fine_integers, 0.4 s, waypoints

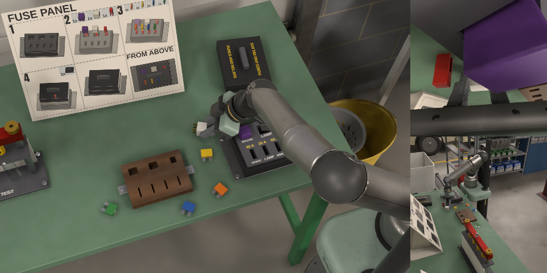R 445 407 839, 26 53 -81, -90 44 0, 27. Camera -322 696 2161, 48 -18 -86, -32 -95 2
44521,40655,83947,-13554,21868,4461,2676

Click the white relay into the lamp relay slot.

44416,40465,87834,-13199,22103,4593,1676
